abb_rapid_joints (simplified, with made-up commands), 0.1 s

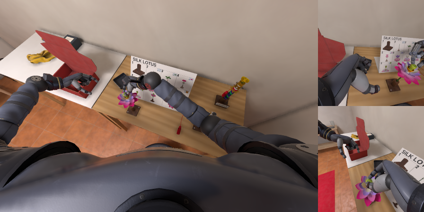R joints 27 2 -53 94 30 -60 43, 439 184 255, -27 52 -81, 90 43 -2, 2, tips 15 34 125, 16 59 126, 7 43 74, -9 40 66, -21 39 59. L joints 11 59 -19 73 120 -58 -27, 487 382 236, -15 -69 -71, -98 22 0, 46, tips 15 -5 124, 15 -88 125, 6 -44 74, -10 -40 66, -21 -39 59. Torso joints 918. Base. Head 0 66. Camera 110 0 806, 41 0 -91, 0 -100 0
T_ROB_R: MoveAbsJ [26.8,1.8,-52.6,93.7,29.8,-59.7,42.7], v10, fine, tool0;
T_ROB_R: g_MoveTo 1.8;
T_ROB_R: Set_thumb [14.7,34.3,124.9];
T_ROB_R: Set_index [15.6,58.7,126.0];
T_ROB_R: Set_middle [6.7,43.5,74.3];
T_ROB_R: Set_ring [-9.5,40.0,66.2];
T_ROB_R: Set_little [-21.2,38.8,59.3];
T_ROB_L: MoveAbsJ [10.6,58.9,-19.2,73.0,120.1,-58.0,-27.0], v10, fine, tool0;
T_ROB_L: g_MoveTo 46.2;
T_ROB_L: Set_thumb [14.6,-4.9,124.3];
T_ROB_L: Set_index [15.0,-88.4,125.5];
T_ROB_L: Set_middle [6.3,-43.7,74.0];
T_ROB_L: Set_ring [-9.7,-40.1,66.1];
T_ROB_L: Set_little [-21.0,-39.4,59.3];
Set_torso [918.1];
Set_base [0.0,0.0,0.0];
Set_head [0.1,65.9];

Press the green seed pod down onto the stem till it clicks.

T_ROB_R: g_MoveTo 0.0;
T_ROB_R: Set_thumb [16.8,53.3,117.9];
T_ROB_R: Set_index [18.6,38.7,118.0];
T_ROB_R: Set_middle [6.6,43.5,72.3];
T_ROB_R: Set_ring [-9.5,40.0,64.2];
T_ROB_R: Set_little [-21.2,39.8,57.3];
T_ROB_L: g_MoveTo 46.0;
T_ROB_L: Set_thumb [14.5,-5.0,124.3];
T_ROB_L: Set_index [15.0,-88.6,125.5];
T_ROB_L: Set_middle [6.3,-43.8,74.1];
T_ROB_L: Set_little [-20.7,-39.5,59.5];
Set_head [0.2,65.9];
